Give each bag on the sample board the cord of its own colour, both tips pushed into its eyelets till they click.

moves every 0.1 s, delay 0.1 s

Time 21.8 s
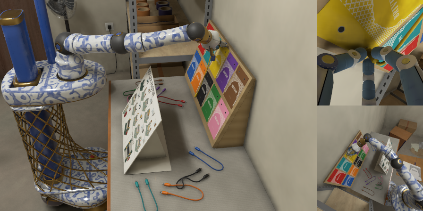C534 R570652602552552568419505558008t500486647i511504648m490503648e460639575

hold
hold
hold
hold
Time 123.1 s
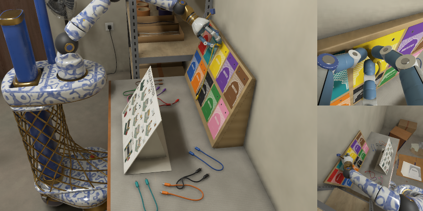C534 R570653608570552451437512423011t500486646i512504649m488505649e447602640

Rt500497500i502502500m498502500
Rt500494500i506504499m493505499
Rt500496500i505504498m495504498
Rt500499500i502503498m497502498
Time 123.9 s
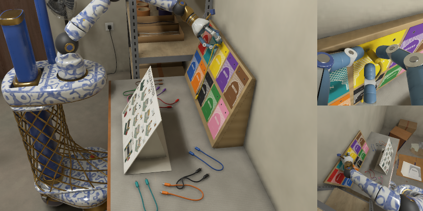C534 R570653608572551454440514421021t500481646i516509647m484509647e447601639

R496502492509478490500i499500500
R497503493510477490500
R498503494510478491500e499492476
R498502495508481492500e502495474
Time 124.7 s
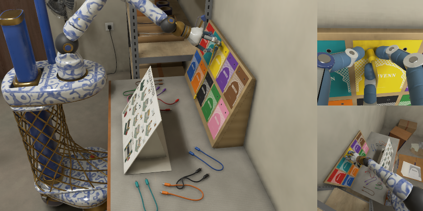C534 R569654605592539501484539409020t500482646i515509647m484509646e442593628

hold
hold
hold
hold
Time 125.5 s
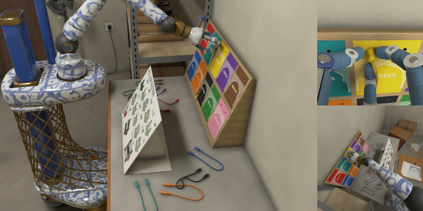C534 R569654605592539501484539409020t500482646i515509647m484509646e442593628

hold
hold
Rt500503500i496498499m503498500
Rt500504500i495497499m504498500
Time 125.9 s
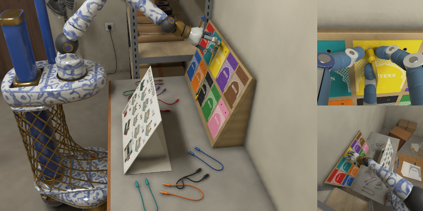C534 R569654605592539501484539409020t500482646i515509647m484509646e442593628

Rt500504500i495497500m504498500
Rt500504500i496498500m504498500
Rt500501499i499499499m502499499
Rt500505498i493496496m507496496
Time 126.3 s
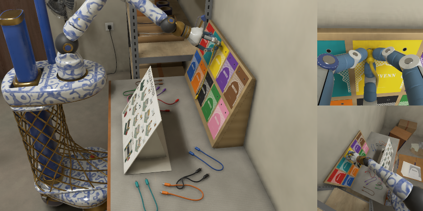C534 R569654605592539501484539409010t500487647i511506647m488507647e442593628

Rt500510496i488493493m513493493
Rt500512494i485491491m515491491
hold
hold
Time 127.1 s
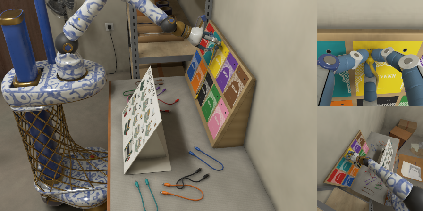C534 R569654605592539501484539409006t500489645i509505646m489506646e442593628

R505502501t500512494m517490490
R506503501
R506503501
R507503501
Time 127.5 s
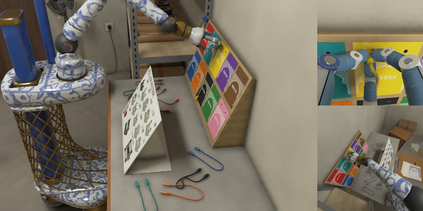C534 R570654605592539501484539409006t500489645i509505646m490506646e443594628

hold
R504502501
hold
hold
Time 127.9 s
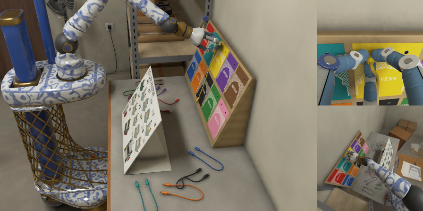C534 R571654605592539501484539409006t500489645i509505646m490506646e444595627

R500500500
R497498499
R497498500
hold
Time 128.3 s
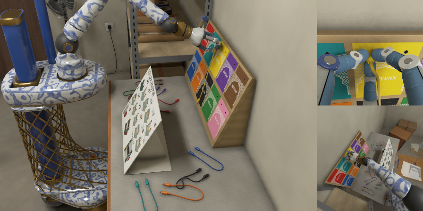C534 R571654605592539501485539409006t500489646i509505646m490506646e443594627

hold
hold
hold
hold
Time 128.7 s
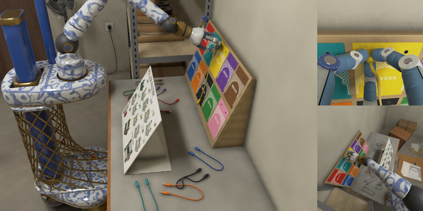C534 R570654605592539501484539409006t500489646i509505646m490506646e443594627

hold
R499499500
R500499500t500503497i492496494m508496494
R499499500t500483501i512507500m488507500
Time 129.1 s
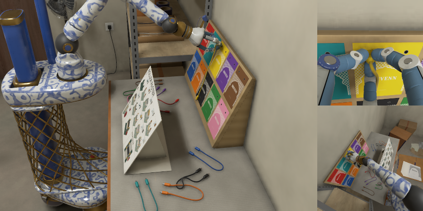C534 R571654605592539501484539409006t500489646i509505646m490506646e443594627

R498499500t500470501i528516501m473516501
R496498500t500468501i531518501m470517501
R493497500i521513501m479512501
R485493501498500501500i509506500m491505500
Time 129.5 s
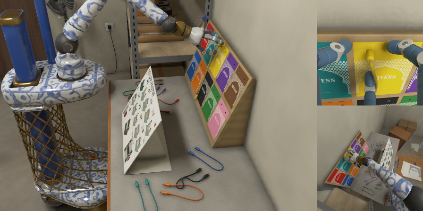C534 R569654605592539501485539409065t500459647i535520647m465520647e443594628

R476488502495498502500
R472487503487493506500
R474488501477488510500
R479493500473484512500
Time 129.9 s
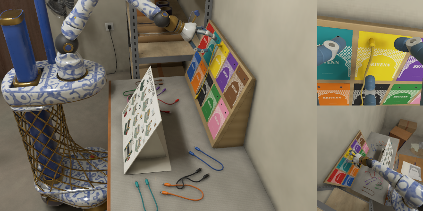C534 R559649606590544501490524403076t500454646i539523647m460523647e434587627

R484499500473483512500
R488507498474482512500
R492514497475481512500
R495519496476480512500
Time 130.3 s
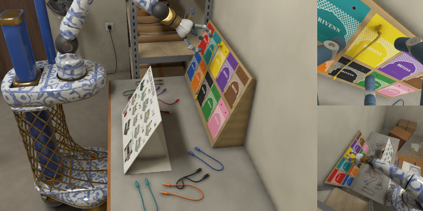C534 R552650606580560503516483403076t500454646i539523647m460523647e428583623

R496522495477479512500
R496522496478478511500
R497522496479477511500
R497523496480476511500
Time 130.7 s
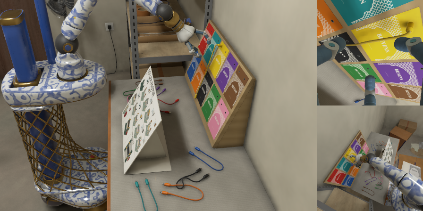C534 R550660604568573503550457425076t500454646i539523647m460523647e433586625

R497523496481475511500e517513502
R497523496482475511500e517514501
R497523497483474511500
R500521497485473511500
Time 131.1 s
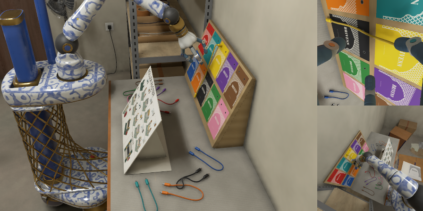C534 R548671603553584504580451465076t500454646i539523647m460523647e441592625

R504518498487473511500
R508513500489477509500
R510506501493483506500
R507502501497491503500
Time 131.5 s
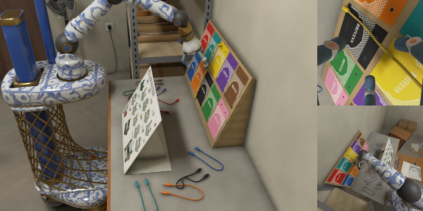C534 R550678602539592504592461507076t500454646i539523647m460523647e449599622

hold
hold
hold
hold
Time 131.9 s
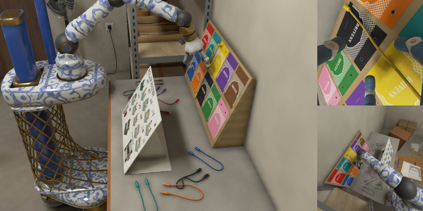C534 R551679602537593505592463512076t500454646i539523647m460523647e452602621

hold
hold
hold
hold
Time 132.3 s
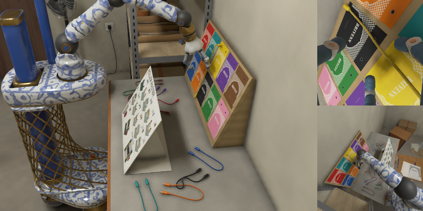C534 R551679602537593505592462512076t500454646i539523647m460523647e452602621

hold
hold
hold
hold
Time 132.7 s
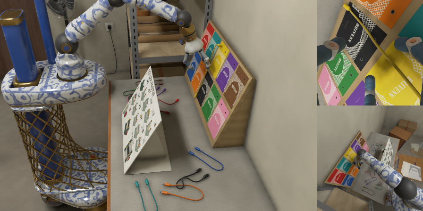C534 R551679602537593505592462512076t500454646i539523647m460523647e452602621

hold
hold
hold
hold
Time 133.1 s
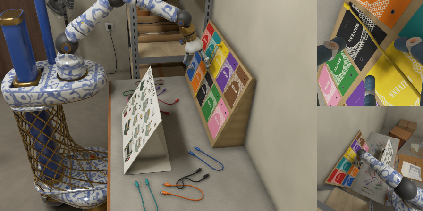C534 R551679602537593505592462512076t500454646i539523647m460523647e452602621

hold
hold
R508502500t500503501i498498500m503499500
R516504501t500508501i493495500m508496500
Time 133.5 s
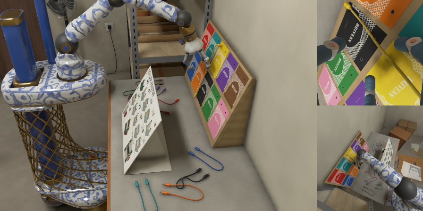C534 R552679602537593505592462512076t500454646i539523647m460523647e452602621

R517505502t500512500i490494500m511494500
R513505502t500513500i489494500m511494500
R505509501t500513499i489494499m511493499
R499514499t500513500i489494500m511493500
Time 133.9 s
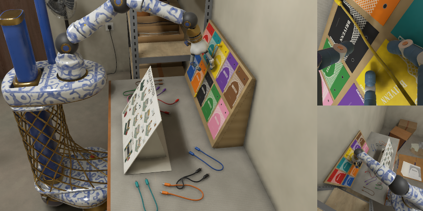C534 R558681603537593505592463512050t500468647i529517647m471517647e457609620

R497513499t500513500i489494500m511493500
R497510500t500512500i490494500m511494500
R497509500t500506500i495497500m506497500
R497510499t500504500i495497500m505497500
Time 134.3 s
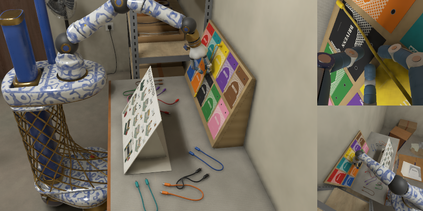C534 R557687603537593505592462512021t500483647i517510647m484509647e457609620

R496513499t500503499i496498498m504498498
R496513500t500507497i492495496m508495496
R496514500t500500499i498499500m501500500
R496515500t500498501
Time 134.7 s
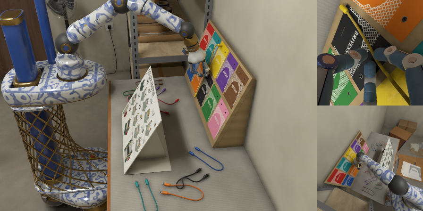C534 R555693602537593505592462512008t500489645i511506645m490506645e457609620

R495516499i502501502m497502502
R495516499
R495517499
R495517499e502503503
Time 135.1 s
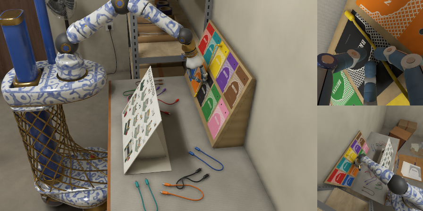C534 R553700602537593505592462512013t500485647i512507647m488507647e458610620

R495517499
R495517500
R495517499
R495517499
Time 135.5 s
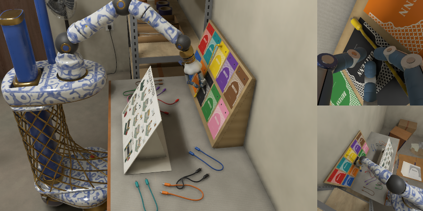C534 R551708602537593505592462512013t500485647i512507647m488507647e459611620

R495516500
R495516500
R495516499
R495515499
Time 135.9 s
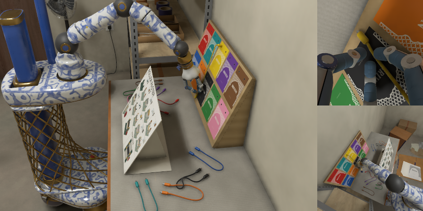C534 R549715602537593505592462512013t500485647i512507647m488507647e460613619

R495513500
R496511500
R497509499
R497507500
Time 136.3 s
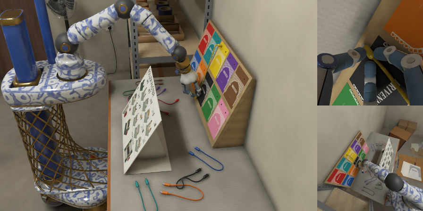C534 R547721601537593505592462512013t500485647i512507647m488507647e461615618

R498504500
hold
hold
hold
